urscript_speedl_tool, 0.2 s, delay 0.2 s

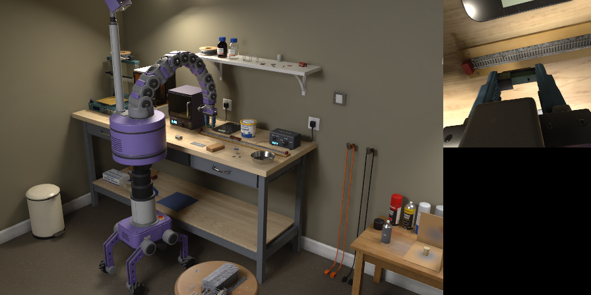R -86 1097 3254, 0 100 0, 77 0 -64, 50. Base. Camera 2040, 0 36 93, 100 1 0

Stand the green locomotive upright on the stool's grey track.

speedl(in_tool([-0.092, 0.190, -0.083, 0.01, 0.03, 0.38]), a=5)
rq_move(146)
set_base([0.000, 0.000, 0.00])
